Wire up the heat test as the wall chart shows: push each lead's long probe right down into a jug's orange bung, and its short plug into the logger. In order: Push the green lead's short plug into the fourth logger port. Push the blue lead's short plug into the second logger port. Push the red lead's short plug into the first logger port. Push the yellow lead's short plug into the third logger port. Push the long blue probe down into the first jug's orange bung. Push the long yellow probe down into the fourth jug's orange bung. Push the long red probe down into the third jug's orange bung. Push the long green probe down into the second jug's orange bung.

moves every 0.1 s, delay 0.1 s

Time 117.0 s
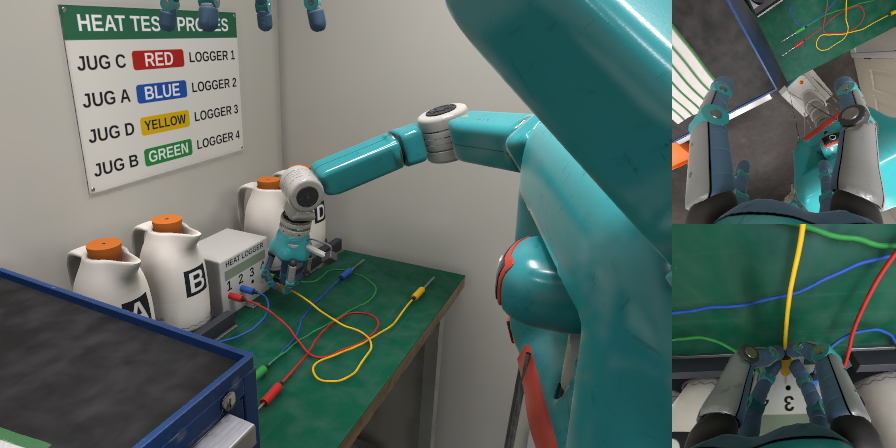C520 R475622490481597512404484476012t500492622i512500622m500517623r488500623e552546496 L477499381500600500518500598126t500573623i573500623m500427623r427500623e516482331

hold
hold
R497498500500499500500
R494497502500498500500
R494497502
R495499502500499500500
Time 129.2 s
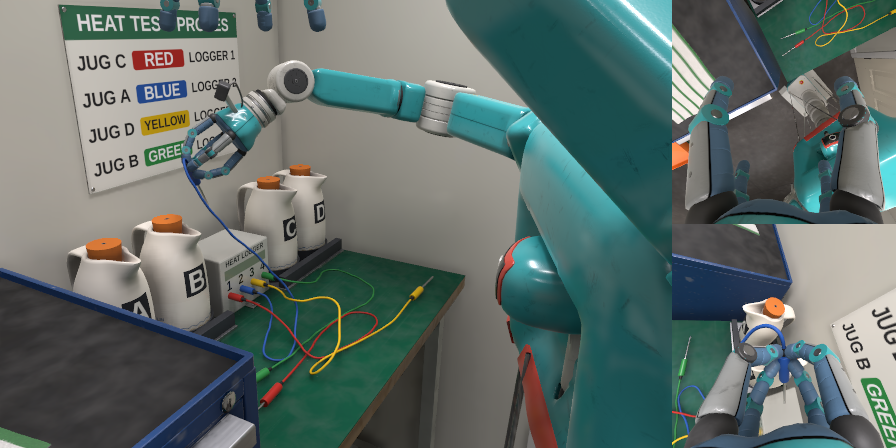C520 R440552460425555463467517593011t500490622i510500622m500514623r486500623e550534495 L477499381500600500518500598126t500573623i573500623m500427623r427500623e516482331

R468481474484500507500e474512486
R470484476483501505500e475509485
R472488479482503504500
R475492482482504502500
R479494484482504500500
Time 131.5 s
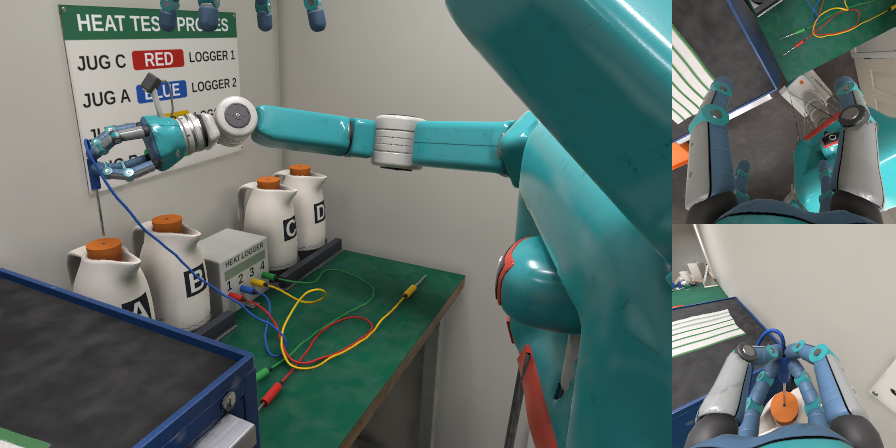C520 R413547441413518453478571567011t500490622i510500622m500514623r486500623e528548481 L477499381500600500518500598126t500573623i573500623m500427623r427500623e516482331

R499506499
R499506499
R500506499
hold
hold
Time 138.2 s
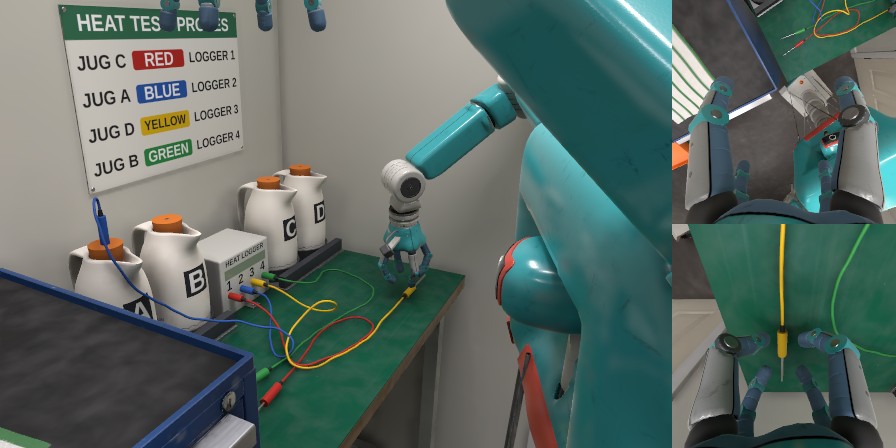C520 R537621502509598515472488595045t500471623i529500623m500529623r471500623e590524500 L477499381500600500518500598126t500573623i573500623m500427623r427500623e516482331

R502507499t500505500i496500500m500497500r504500500
R503515498m500496500r505500500
R503519498t500505500i495500500
R502519498500501500500t500505500i495500500m500496500r505500500
R501515499t500505500i495500500m500496500r505500500
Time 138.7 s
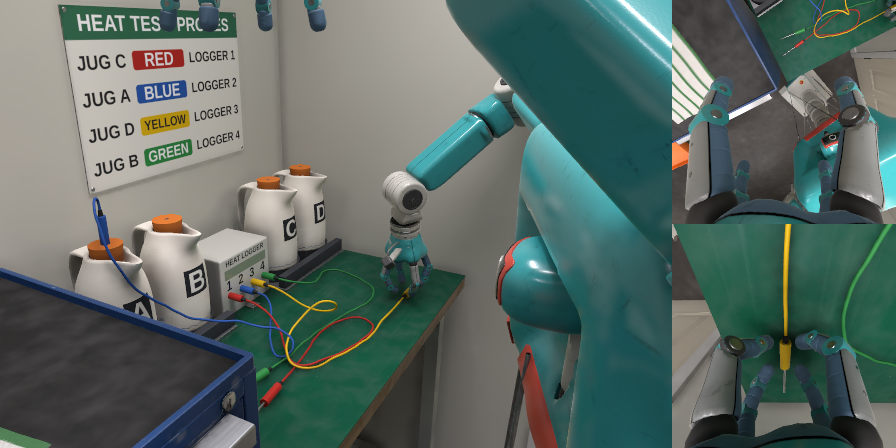C520 R538628502509598515472488595036t500476623i525500623m500526623r475500623e589528501 L477499381500600500518500598126t500573623i573500623m500427623r427500623e516482331

R500509500t500505500i495500500m500496500r505500500
R501505500t500505500i495500500m500496500r505500500
Rt500504500i496500500m500496500r505500500
Rt500504501i496500501m500496501r505500500
Rt500503501i497500501m500496501r505500500
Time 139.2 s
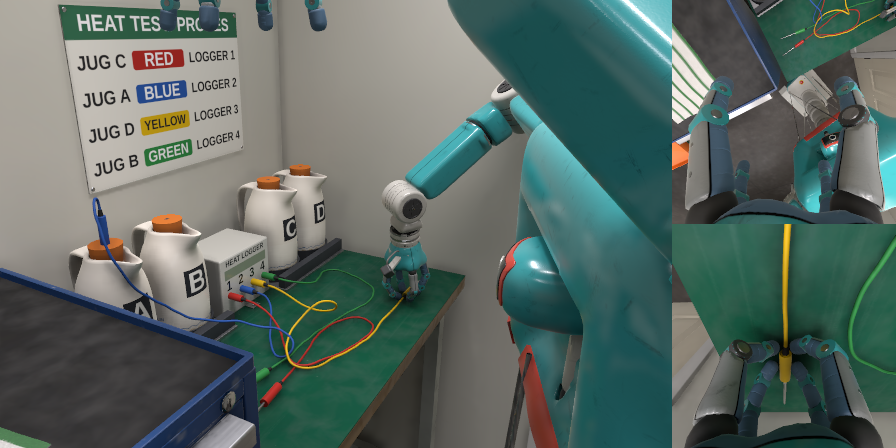C520 R538631501509599515473488596022t500485622i517500622m500520623r482500623e588532501 L478499380500600500518500598126t500573623i573500623m500427623r427500623e516482331

R502503501t500503501i497500501m500495500r505500500
R502504501t500504501i496500501r505500500
Rt500499500m500499499r500500499
Rt500502499i496500498m500492497r507500497
Rt500507495i489500493m500484492r515500491
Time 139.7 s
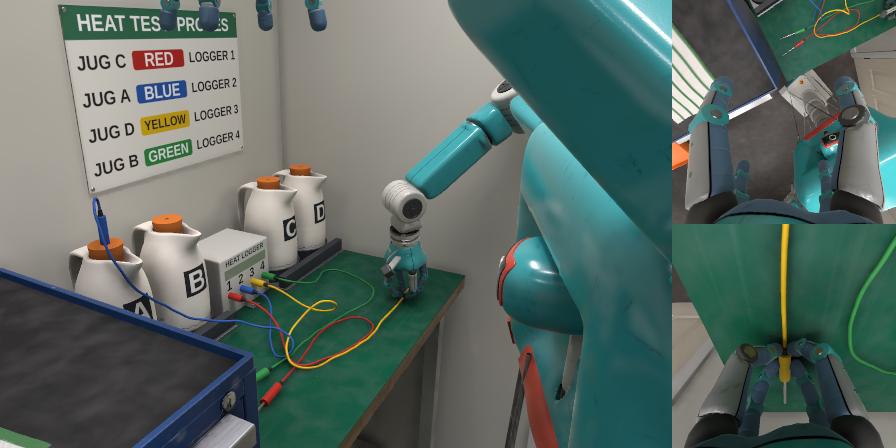C520 R538631501509599515473488595016t500488623i513500623m500518624r484500624e588532501 L478499380500600500518500598126t500573623i573500623m500427623r427500623e516482331

Rt500513493i483500489m500478488r522500487
Rt500513493i482500489m500478488r522500487
hold
R502500502m500479488
R501490503500500500500
R500477506500501501500
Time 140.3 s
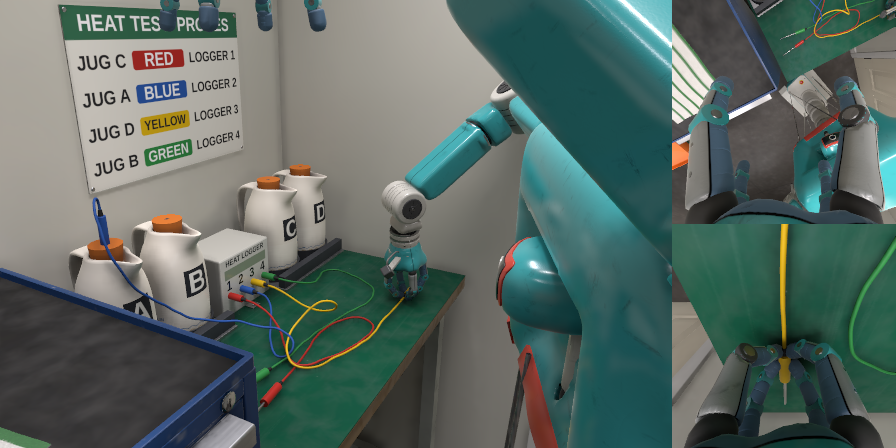C520 R538631501509598515473488596012t500490622i511500621m500516623r486500622e588532501 L477499381500600500518500598126t500573623i573500623m500427623r427500623e516482331

R495465510501505505500t500508496i489500494m500485493r515500493
R490461515502510509500r515500492
R487463519502512512500
R486466520502513514500m500484492
R485467519501512514500
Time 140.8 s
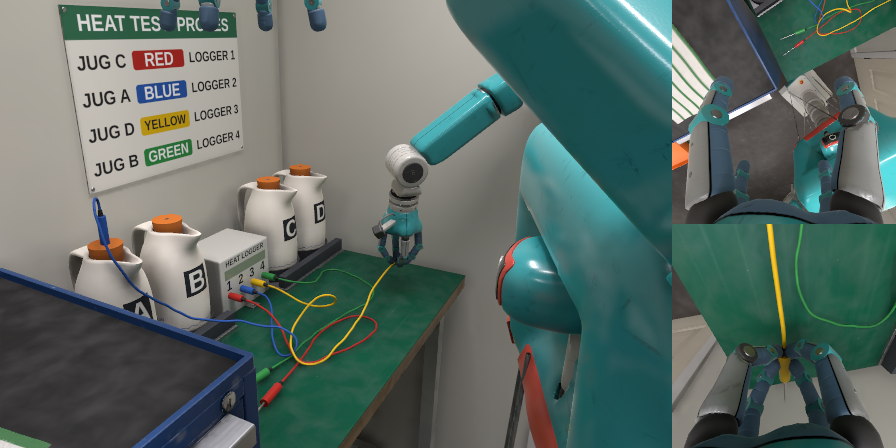C520 R533613509497598517490482598013t500489622i511500621m500516623r486500623e592518498 L477499381500600500518500598126t500573623i573500623m500427623r427500623e516482331

R482466520501511514500
R480464522501511515500
R479464524501511516500
R478464524501510516500
R477464523500509516500
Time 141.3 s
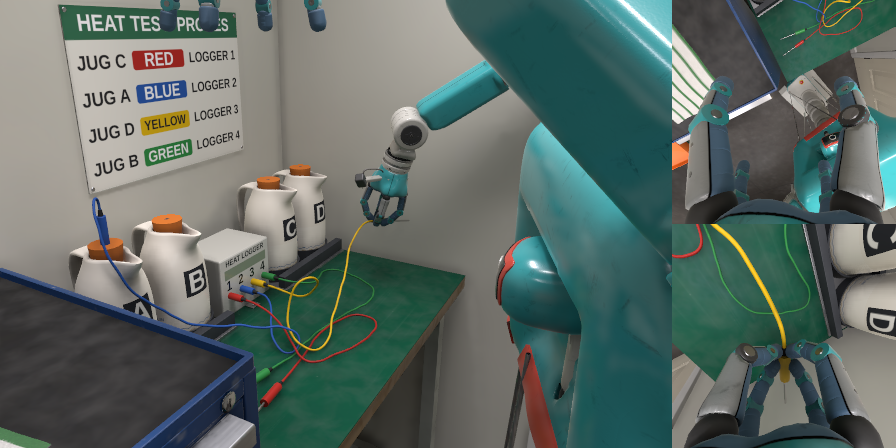C520 R522594521473594522516481597013t500489622i511500621m500516623r486500623e596508493 L477499381500600500518500598126t500573623i573500623m500427623r427500623e516482331

R476464524500509516500
R476465523499508516500
R475465523498508517500
R476467522498508517500
R477468522498508517500
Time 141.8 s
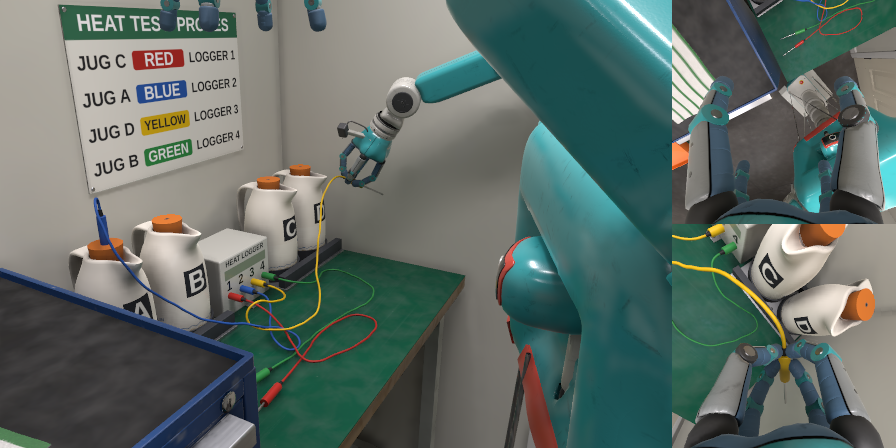C520 R508575534449582527536491593013t500489622i511500621m500516623r486500623e597507493 L477499381500600500518500598126t500573623i573500623m500427623r427500623e516482331

R477469521497507517500
R478471520496507517500
R479472520496507517500
R480474518496507516500
R481476517495507516500
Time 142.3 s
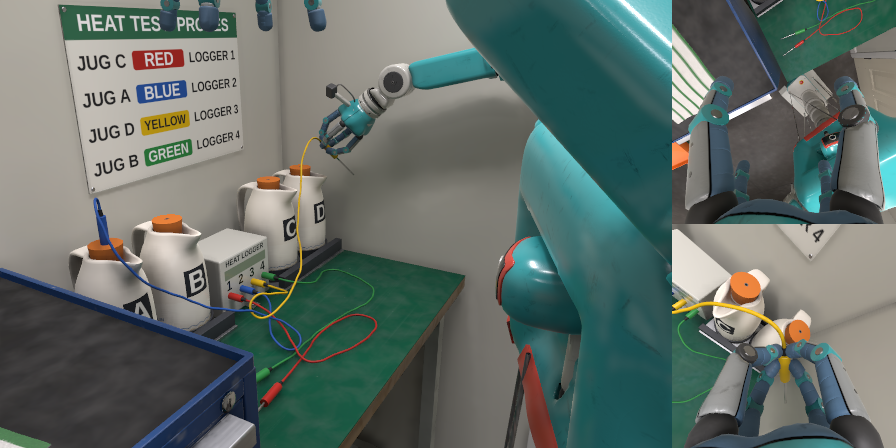C520 R495559546430564531548511587013t500489622i511500621m500516623r486500623e595511495 L477499381500600500518500598126t500573623i573500623m500427623r427500623e516482331

R482478516495507517500
R484480515495507516500
R486482513494507516500
R487484512493507516500
R488486511493507516500
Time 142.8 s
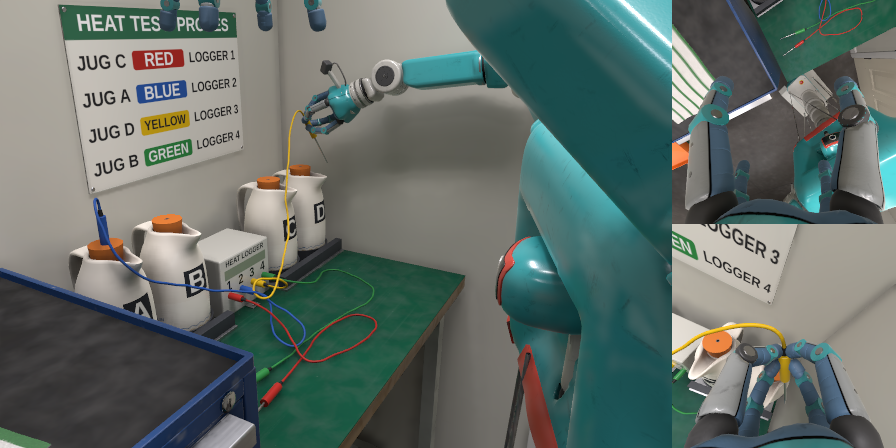C520 R485548554417544535552536578013t500489622i511500621m500516623r486500623e591516498 L477499381500600500518500598126t500573623i573500623m500427623r427500623e516482331

R490489509492507516500
R492492508492508515500
R493494507492508515500
R495495505493507514500
R497497503494505511500e497499499
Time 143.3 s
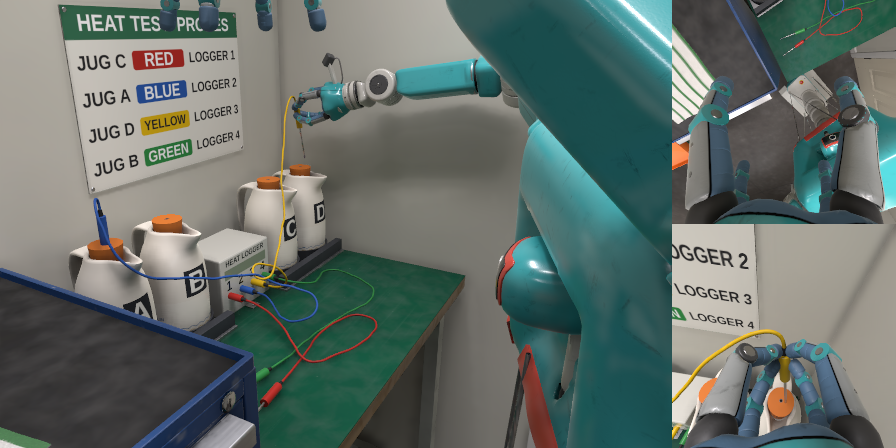C520 R480543559412524541547561564013t500489622i511500621m500516623r486500623e587520499 L477499381500600500518500598126t500573623i573500623m500427623r427500623e516482331

R498499500496504508500 Le500500500
R499500500497504506500e496496499 Le500504503
hold
hold
hold
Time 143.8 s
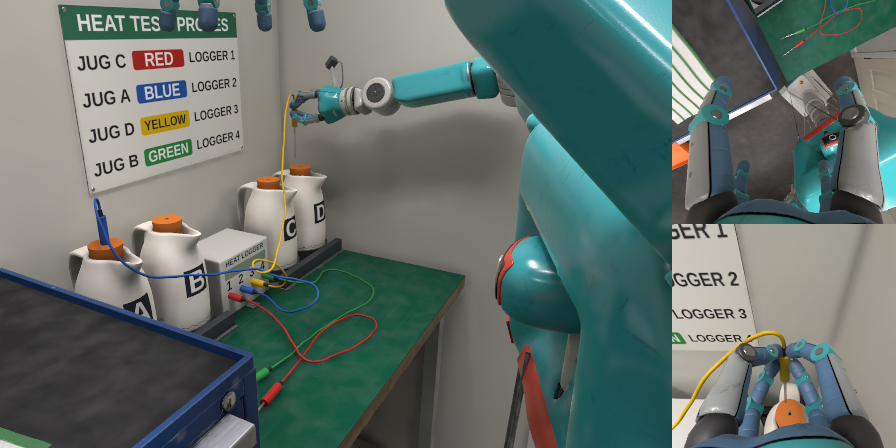C520 R479543560412517545543570557013t500489622i511500621m500516623r486500623e586520499 L477499381500600500518500598126t500573623i573500623m500427623r427500623e516482331

hold
hold
hold
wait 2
R505503501498501500500
R509507503
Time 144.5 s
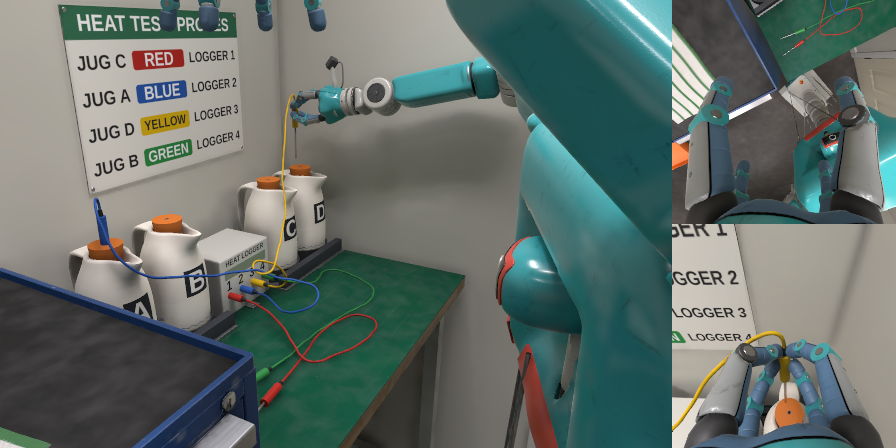C520 R479543560413517545543570557013t500489622i511500621m500516623r486500623e586520499 L477499381500600500518500598126t500573623i573500623m500427623r427500623e516482331

R508507503498500499500
R504507502
R501506501
R499506501
R500506501
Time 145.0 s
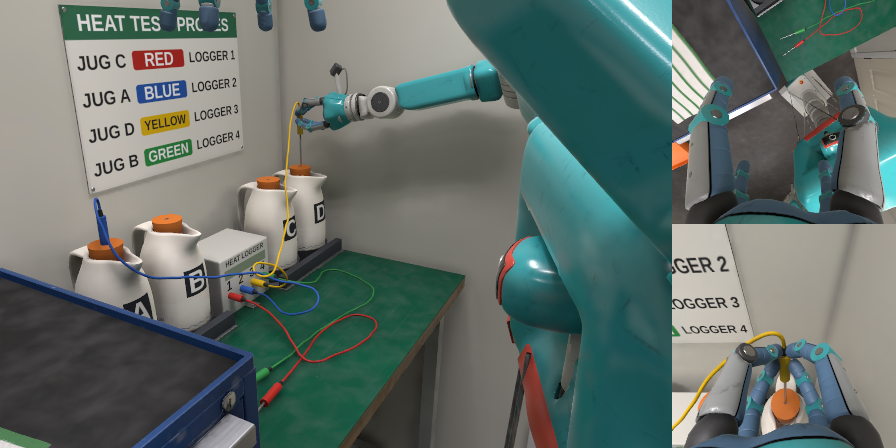C520 R482548561413519545544571555013t500489622i511500621m500516623r486500623e587521499 L477499381500600500518500598126t500573623i573500623m500427623r427500623e516482331

R500506501
hold
R501500500
hold
hold
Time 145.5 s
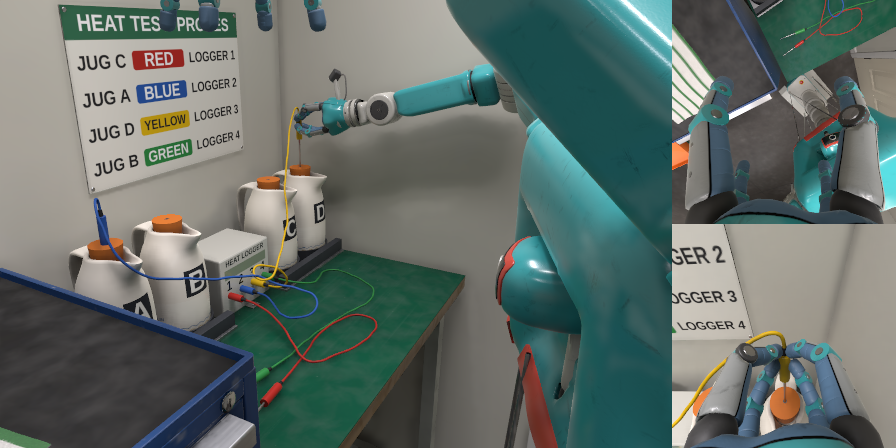C520 R481551562413519545544571555013t500489622i511500621m500516623r486500623e586522500 L477499381500600500518500598126t500573623i573500623m500427623r427500623e516482331

hold
R501505500
R501513500
R501521500e495504501
R501526500t500509495i487500493m500483491r517500491
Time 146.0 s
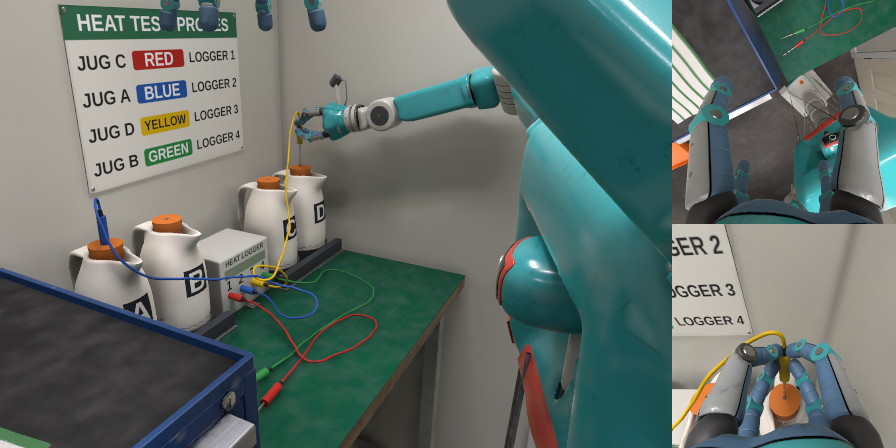C520 R481554561413518545544571555013t500489622i512500621m500516623r486500623e586523500 L478499381500600500518500598126t500573623i573500623m500427623r427500623e516482331

R501533500t500511494i485500492m500482490r519500490
R500538503t500513492i483500490m500480488r520500488
R500537503m500479488r521500487
R501540502i482500489
R500531504
